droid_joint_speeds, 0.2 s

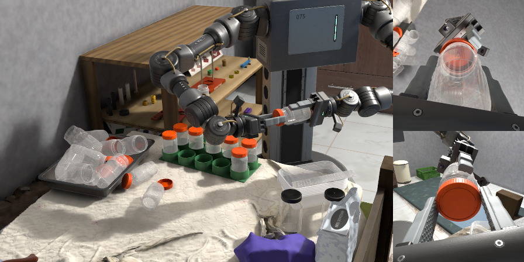R joints 62 64 -83 92 -20 70 -145, 463 -264 267, -17 99 0, 95 17 25, 55. L joints 57 11 -90 101 5 -8 165, 454 -214 267, 17 -98 0, 31 5 95, 53. Torso joints 497. Base. Camera 1811 -758 923, -89 15 -44, 19 98 -5

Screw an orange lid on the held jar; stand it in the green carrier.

[-0.03, -0.02, 0.03, 0.05, 0.02, -0.07, 0.05, 0.59, 0.00, 0.00, -0.01, -0.01, 0.01, 0.01, -0.06, 0.60, 0.000, 0.000, 0.000, 0.00]
